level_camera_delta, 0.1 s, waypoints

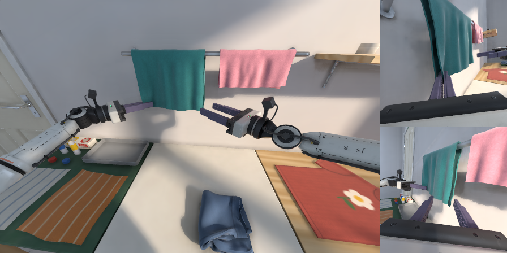R 77 201 459, -70 0 72, 72 0 70, 65. L -187 217 554, 83 0 56, 56 0 -83, 4. Base. Head 6 32. Camera 1316, 0 52 85, 100 0 0

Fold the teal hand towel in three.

R500500500500500499500 L497499494499501500502 B501500500 E499503
